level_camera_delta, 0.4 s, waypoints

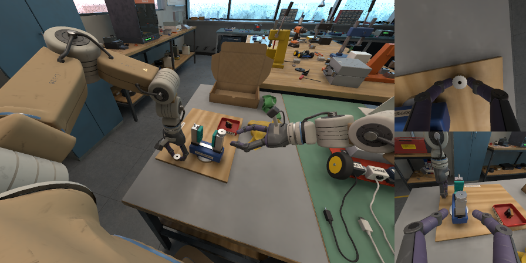R 135 335 350, -75 50 43, 50 0 87, 46, tips 0 -32 145, 0 31 147. L -85 472 381, 0 100 0, -87 0 50, 24, tips 0 20 146, 0 -21 146. Base. Head 34 41. Camera 500, 0 66 75, 100 0 0

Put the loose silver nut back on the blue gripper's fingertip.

R479514513i500500500 L502465501500490500485t500490497i500515495 B500500500
